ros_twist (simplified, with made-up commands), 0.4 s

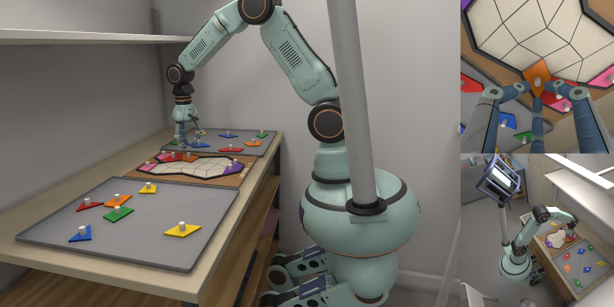R 460 -86 72, -1 -1 -100, 96 27 -2, 27, tips 0 -22 146, 19 11 146, -18 11 146. Base. Camera -13 917 404, 28 -90 -33, -96 -28 -4

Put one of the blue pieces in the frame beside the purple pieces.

twist: {linear: {x: 0.009, y: -0.040, z: 0.004}, angular: {x: 0.00, y: 0.00, z: 0.00}}
gripper: {position: 0.027}
thumb: {thumb_x: 0.000, thumb_y: 0.000, thumb_z: 0.000}
index: {index_x: 0.000, index_y: 0.000, index_z: 0.000}
middle: {middle_x: 0.000, middle_y: 0.000, middle_z: 0.000}
cmd_vel: {linear: {x: 0.000, y: 0.000}, angular: {z: 0.000}}
